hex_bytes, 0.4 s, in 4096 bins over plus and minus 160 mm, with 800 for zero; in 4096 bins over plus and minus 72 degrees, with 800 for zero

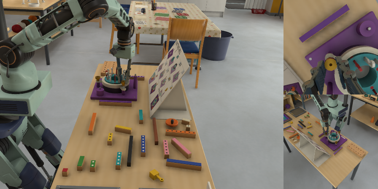R -68 578 1282, 0 100 0, -94 -1 33, 25. Base. Camera 686, 2 46 89, 100 -4 0

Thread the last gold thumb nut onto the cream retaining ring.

8037E480F81480680DE05800800800
